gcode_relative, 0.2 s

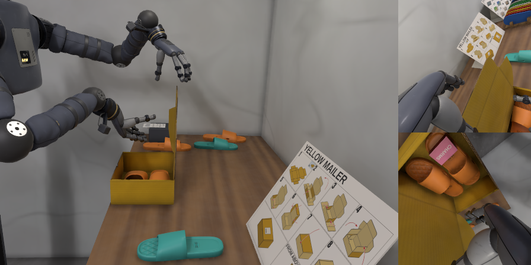R 500 1 220, 92 38 -12, -31 48 -82, 96, tips 15 -12 123, 21 104 125, 4 106 126, -12 107 122, -28 104 102. L 572 47 390, 6 -5 -100, -78 62 -8, 96, tips 15 12 123, 21 -105 125, 4 -106 125, -12 -106 122, -27 -101 104. Base. Camera 607 -1104 529, 6 96 -28, 100 -5 4

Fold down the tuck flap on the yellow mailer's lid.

T1 G91 G1 X24.3 Y11.5 Z0.9 A-1.0 B-0.8 C0.6 S96.0
T2 G91 G1 X7.9 Y-0.7 Z-18.8
